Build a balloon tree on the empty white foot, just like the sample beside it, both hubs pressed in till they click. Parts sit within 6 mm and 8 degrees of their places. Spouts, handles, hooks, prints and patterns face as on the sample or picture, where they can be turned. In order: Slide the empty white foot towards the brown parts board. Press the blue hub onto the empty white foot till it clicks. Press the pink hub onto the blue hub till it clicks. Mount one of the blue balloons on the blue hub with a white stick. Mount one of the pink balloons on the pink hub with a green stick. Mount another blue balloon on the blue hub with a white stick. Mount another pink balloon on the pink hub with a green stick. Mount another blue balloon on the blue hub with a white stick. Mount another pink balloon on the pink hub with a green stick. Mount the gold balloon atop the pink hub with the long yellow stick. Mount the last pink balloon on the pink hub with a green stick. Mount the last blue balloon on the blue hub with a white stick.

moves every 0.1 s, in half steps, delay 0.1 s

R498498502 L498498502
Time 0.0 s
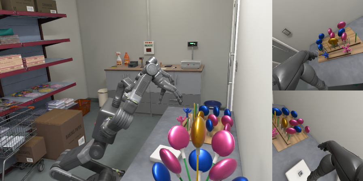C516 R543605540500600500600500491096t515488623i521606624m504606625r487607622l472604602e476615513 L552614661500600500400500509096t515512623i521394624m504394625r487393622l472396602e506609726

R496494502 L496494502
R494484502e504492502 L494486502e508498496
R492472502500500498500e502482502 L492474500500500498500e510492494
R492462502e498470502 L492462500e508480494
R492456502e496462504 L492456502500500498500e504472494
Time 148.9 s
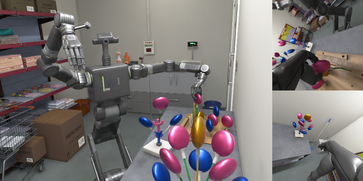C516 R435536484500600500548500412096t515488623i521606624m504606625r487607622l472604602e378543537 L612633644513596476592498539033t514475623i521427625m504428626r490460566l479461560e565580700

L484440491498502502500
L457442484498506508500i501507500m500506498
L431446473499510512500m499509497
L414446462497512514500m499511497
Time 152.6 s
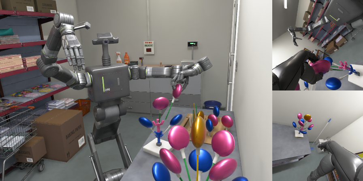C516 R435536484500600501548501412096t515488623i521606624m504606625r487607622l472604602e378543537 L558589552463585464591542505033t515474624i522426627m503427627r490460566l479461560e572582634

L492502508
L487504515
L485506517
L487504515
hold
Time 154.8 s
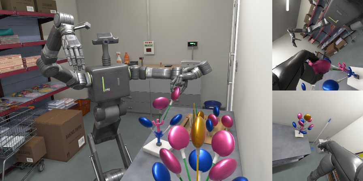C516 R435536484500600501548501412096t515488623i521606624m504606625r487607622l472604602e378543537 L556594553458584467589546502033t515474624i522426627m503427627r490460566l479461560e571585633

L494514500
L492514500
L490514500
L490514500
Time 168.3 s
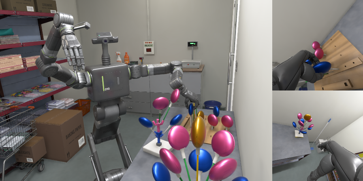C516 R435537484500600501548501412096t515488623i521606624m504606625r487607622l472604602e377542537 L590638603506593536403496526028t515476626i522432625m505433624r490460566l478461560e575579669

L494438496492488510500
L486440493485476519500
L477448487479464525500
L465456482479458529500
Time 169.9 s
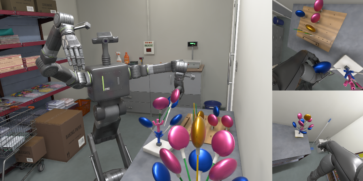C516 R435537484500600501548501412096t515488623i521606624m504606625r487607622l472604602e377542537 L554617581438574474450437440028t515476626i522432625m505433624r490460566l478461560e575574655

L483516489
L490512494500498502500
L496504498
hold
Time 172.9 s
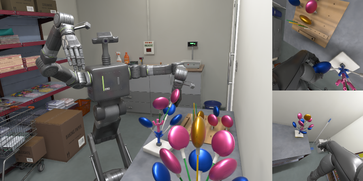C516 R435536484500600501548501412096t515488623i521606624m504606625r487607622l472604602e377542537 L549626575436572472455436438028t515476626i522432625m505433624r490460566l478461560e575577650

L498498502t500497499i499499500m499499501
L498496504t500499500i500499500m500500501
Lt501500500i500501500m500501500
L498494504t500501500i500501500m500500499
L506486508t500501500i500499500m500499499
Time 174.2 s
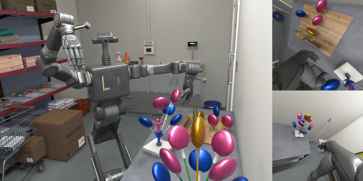C516 R435536484500600501548500412096t515488623i521606624m504606625r487607622l472604602e377542537 L575622585438575476451439438066t515494624i523413626m506412626r490460566l478461560e576577658

L602530531515516477500e501496484
L602532529517516475500e501498478
L602536529519516475500e499500474
L600538529519516475500
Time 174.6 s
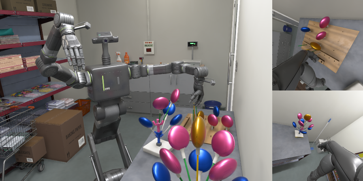C516 R435537484500600501548501412096t515488623i521606624m504606625r487607622l472604602e377542536 L595629592448585491436454438066t515494624i523413626m506413626r490460566l478461560e575576654

L599540527519518475500
L599544527519518475500
L595546525521518475500
L591550526523518473500
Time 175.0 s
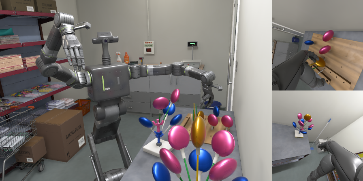C516 R435536484500600501548500412096t515488623i521606624m504606625r487607622l472604602e377542537 L616637598461592508424472441066t515494624i523413626m506413626r490460566l478461560e575578648

L583550524523520471500
L565546519523520473500
L545540512521518475500
L524534507515512483500e493512478
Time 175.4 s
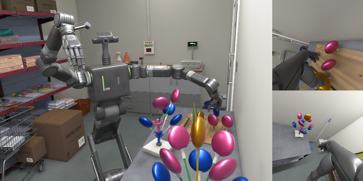C516 R435536484500600501548501412096t515488623i521606624m504606625r487607622l472604602e377542537 L630647603478594526414494449066t515494624i523413626m506413626r490460566l478461560e574583641

L510528506508506490500
L502516504
hold
hold
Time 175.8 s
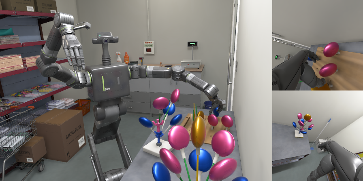C516 R435536484500600501548500412096t515488623i521606624m504606625r487607622l472604602e377542537 L632651604483594530413500451066t515494624i523413626m506413626r490460566l478461560e573584640

hold
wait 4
L494506502t500494500i501504499m500505499
L492518504i501508499
L492534506t500494500i500504500m500505500
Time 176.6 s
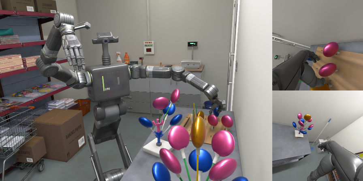C516 R435536484500600501548501412096t515488623i521606624m504606625r487607622l472604602e377542537 L631653604483594530413500451058t515490624i524417625m506417625r490460566l478461560e573585640

L494544508t500496500i500504500m500505500
L494546508t501494500i500503500m500503500l501500499
L494540508t500499500i500502500l501500500
L494526506t500495500i500503500m500503500
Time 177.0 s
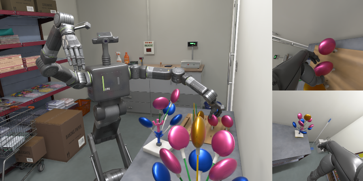C516 R435536484500600501548501412096t515488623i521606624m504606625r487607622l472604602e377542537 L630662605483594530413500451048t515484624i524421625m506421625r490460566l479461559e573589640

L496514504t500501500i500500501m500501500
Li500499500
L498500500
hold
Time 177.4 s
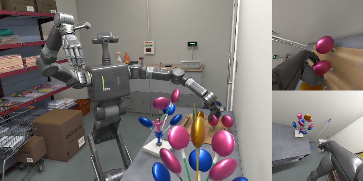C516 R435536484500600501548501412096t515488623i521606624m504606625r487607622l472604602e377542537 L630664605483594530413500451049t515485624i524421625m506422625r490460566l479461560e573590640

hold
L498496502
Lt501487500i497506500m498506500
hold
Lt501490500i498506500m499506500
Lt501495500i500506500m500506500
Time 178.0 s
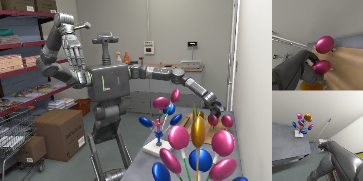C516 R435536484500600501548501412096t515488623i521606624m504606625r487607622l472604602e377542537 L630664605483594530413500451035t516476625i521425625m504426625r490460566l479461560e573590640

Lt501493500m500506501
Lt501489498i500506500m500506500
Lt501486497i500506500m500507499
Li499507500m500509498
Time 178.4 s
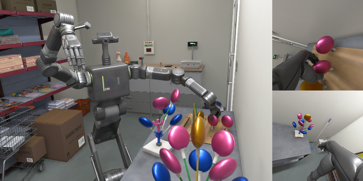C516 R435536484500600501548501412096t515488623i521606624m504606625r487607622l472604602e377542537 L630664605483594530413500451032t516475625i521428626m504429627r490460566l479461560e573590640

Lt500487497i499509498m500510496
Lt500486497i499510498
hold
hold
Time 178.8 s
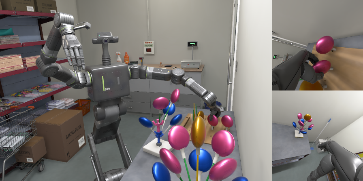C516 R435536484500600501548501412096t515488623i521606624m504606625r487607622l472604602e377542537 L630664605483594530413500451029t517475625i521430626m503432625r490460566l479461560e573590640

L498484502
L498466502500502500500
L496446502498512506500
L494434504497524514500
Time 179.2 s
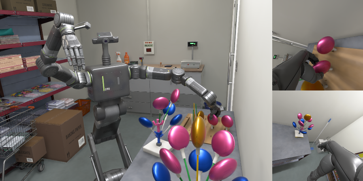C516 R435536484500600501548501412096t515488623i521606624m504606625r487607622l472604602e377542537 L630660605483594530412499452028t517475625i520431626m503432625r490460566l479461560e574588642

L490426508493538522500e513454559
L487424511491546524500
L481424513491550524500
L477424515491552522500
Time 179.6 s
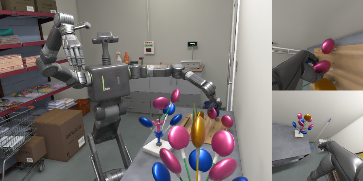C516 R435536484500600501548501412096t515488623i521606624m504606625r487607622l472604602e377542537 L628647607478593531404485476028t517475625i520431626m503432625r490460566l479461560e576579655

L473426517491552520500
L471428517491552518500
L467434520491554516500
L465436522491556512500
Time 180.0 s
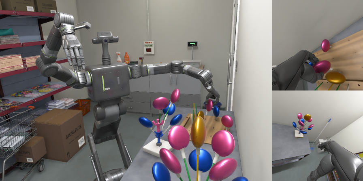C516 R435536484500600501548501412096t515488623i521606624m504606625r487607622l472604602e377542537 L623633610477591533405472512028t517475625i520431626m503432625r490460566l479461560e575576670

L463444522490556510500
L463450524490554508500
L461458524490554506500
L459462524490554502500
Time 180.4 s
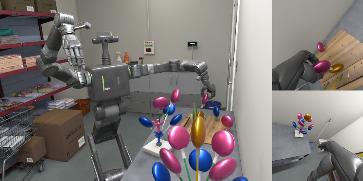C516 R435536484500600501548501412096t515488623i521606624m504606625r487607622l472604602e377542536 L617623614484592535418468547028t517475625i520431626m503432625r490460566l479461560e573577683

L459470524490556500500
L459478526490556498500
L461488526488556497500
L461494524488556495500
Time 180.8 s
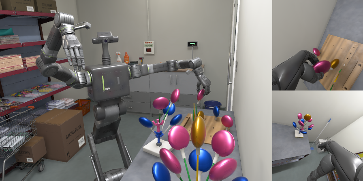C516 R435536484500600501548501412096t515488623i521606624m504606625r487607622l472604602e377542536 L610618619497595532441472576028t517475625i520431626m503432625r490460566l479461560e568579695

L463500524486554493500e467524560
L465506522486554491500e465528558
L467514522485554487500e461532556
L469518520485554485500
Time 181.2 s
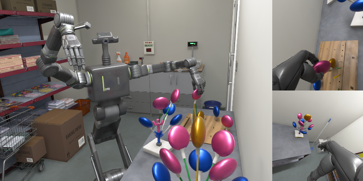C516 R435536484500600501548501412096t515488623i521606624m504606625r487607622l472604602e377542537 L604619623513597521472483595028t517475625i520431626m503432625r490460566l479461560e561584706

L473522517485550483500
L479524515485546483500
L485522511485540483500
L488522509487532487500
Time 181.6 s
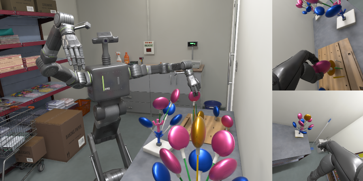C516 R435536484500600501548500412096t515488623i521606624m504606625r487607622l472604602e377542536 L600623625529596505503494600028t517475625i520431626m503432625r490460566l479461560e554589715

L492524504492520490500
L496524502
L498516500
hold
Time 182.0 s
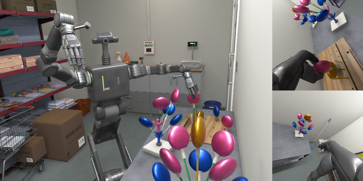C516 R435536484500600500548500412096t515488623i521606624m504606625r487607622l472604602e377542537 L599628626534594496515499599028t517475625i520431626m503432625r490460566l479461560e551590718

hold
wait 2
L498498498500502500500
L500498498
hold
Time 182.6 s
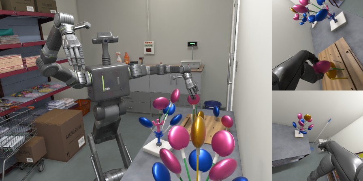C516 R435536484500600500548500412096t515488623i521606624m504606625r487607622l472604602e377542537 L599628626534594496515499599028t517475625i520431626m503432625r490460566l479461560e551590718

L500498498
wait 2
L494500498
L488502499
L490504498
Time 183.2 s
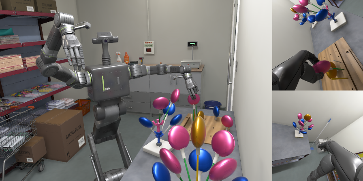C516 R435536484500600500548500412096t515488623i521606624m504606625r487607622l472604602e377542537 L598628626534594496516499599028t517475625i520431626m503432625r490460566l479461560e551590718

L494504498
L498504498
L498504500
L500506500
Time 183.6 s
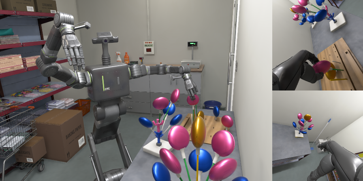C516 R435536484500600500548500412096t515488623i521606624m504606625r487607622l472604602e377542537 L597630626534594496516499599028t517475625i520431626m503432625r490460566l479461560e551590718

L500510500
L498508500502500502500e500506500
L496502502502500504500
L496498504502500508500
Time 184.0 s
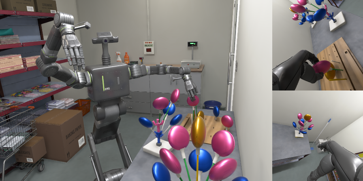C516 R435536484500600500548500412096t515488623i521606624m504606625r487607622l472604602e377542537 L597631626533594496516498599028t516475625i520431626m503433625r490460566l479461560e551591718

L496500506502500510500
L496504504
L498508502502500502500
L494516500502500494500
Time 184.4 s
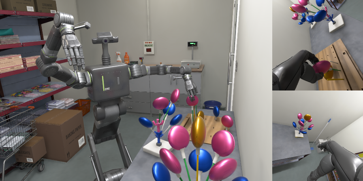C516 R435536484500600500548500412096t515488623i521606624m504606625r487607622l472604602e377542537 L597631627529596497516498599028t516475625i520431626m503433625r490460566l479461560e551591718

L490520500501500488500
L490522500500500490500
L496520502
hold
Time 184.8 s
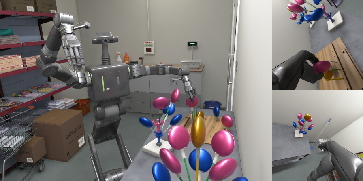C516 R434536484500600500548500412096t515488623i521606624m504606625r487607622l472604602e377542537 L595634627534594497516497599028t516475625i520431626m503433625r490460566l479461560e549591720

L502510500
hold
hold
hold
L500496502
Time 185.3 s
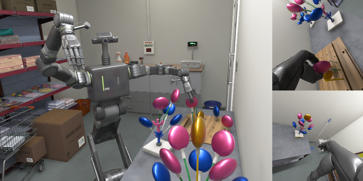C516 R434536484500600500548500412096t515488623i521606624m504606625r487607622l472604602e377542537 L595635627535594497516498599028t515475625i520431626m503433625r490460566l479461560e549591720

L500484502
L498464500
L490446496504504498500
L467442490510518494500e512498489
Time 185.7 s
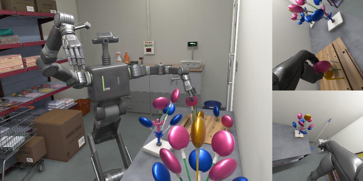C516 R435536484500600500548500412096t515488623i521606624m504606625r487607622l472604602e377542537 L595629627534594498516497599028t516475625i520431626m503433625r490460566l479461560e549590719

L445446485517532487500e517496483
L421448476521540485500e523490479
L404448471521542485500e529484471
L394450465519540489500e536482460
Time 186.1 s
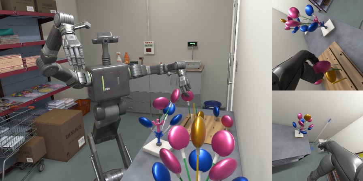C516 R435536484500600500548500412096t515488623i521606624m504606625r487607622l472604602e377542537 L582619623543591500538482591028t516475625i520431626m503433625r490460566l479461560e553589716

L394450463517538489500
L394452459516536491500
L394454455516536493500
L396456451514534493500
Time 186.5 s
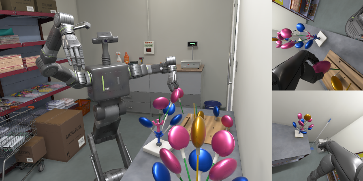C516 R435536484500600500548500412096t515488623i521606624m504606625r487607622l472604602e377542537 L562610616548588498557470576028t516475625i520431626m503433625r490460566l479461560e562583705

L397458449512534493500
L399458447512532495500
L399460445512532495500
L401460441510534496500e528430373
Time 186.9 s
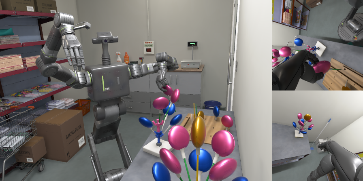C516 R435536484500600500548500412096t515488623i521606624m504606625r487607622l472604602e377542536 L542602605551586495571461559028t516475625i520431626m503433625r490460566l479461560e572573684

L403462439510534498500e514426373
L407462436510534498500
L407464432510536498500
L412464428508538498500
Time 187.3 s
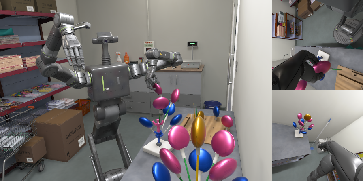C516 R435536484500600501548500412096t515488623i521606624m504606625r487607622l472604602e377542537 L524595593552585488581456538028t516475625i520431626m503433625r490460566l479461560e573559658

L414468424508540500500
L418470420508540500500e460460380
L422472418506540502500e450466386
L428474413506534502500e445472393
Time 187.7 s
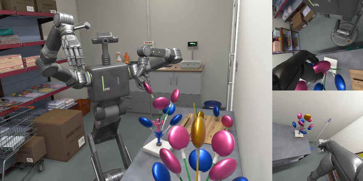C516 R435536484500600501548500412096t515488623i521606624m504606625r487607622l472604602e377542537 L510590579548586481587454516028t516475625i520431626m503433625r490460566l479461560e568552639

L434478409504526502500e441482399
L441484407500514500500e438484409
L451490406498506500500
L468498415
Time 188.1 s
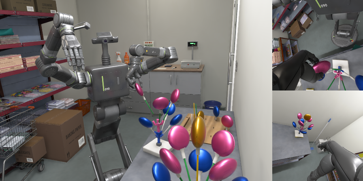C516 R434537483500600501548501412096t515488623i521606624m504606625r487607622l472604602e377542537 L496586558544586476589454501028t516475625i520431626m503433625r490460566l479461560e553547615

L483506431
L498516458
L507518482
L508514498
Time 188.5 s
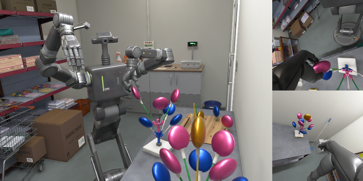C516 R434537483500600501548501412096t515488623i521606624m504606625r487607622l472604602e377542537 L494589547544586476589454501028t516475625i520431626m503433625r490460566l479461560e549549608

hold
hold
hold
hold
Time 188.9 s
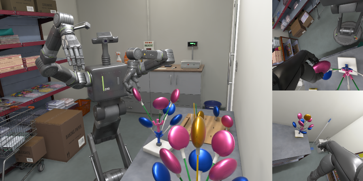C516 R434536484500600501548500412096t515488623i521606624m504606625r487607622l472604602e377542537 L494589547544586476589455501028t516475625i520431626m503433625r490460566l479461560e549550608

hold
L504498506
L504498508
hold
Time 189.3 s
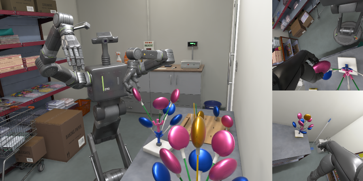C516 R434537483500600501548501412096t515488623i521606624m504606625r487607622l472604602e377542537 L495589547544586476589455501028t516475625i520431626m503433625r490460566l479461560e549550608

hold
hold
L506504506
L510508510
L510508510
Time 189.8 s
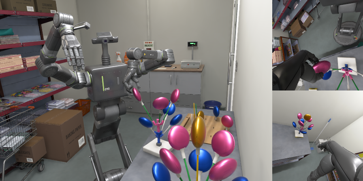C516 R434537483500600501548501412096t515488623i521606624m504606625r487607622l472604602e377542537 L495590548544586476589455501028t516475625i520431626m503433625r490460566l479461560e550550609

hold
hold
hold
L500498502
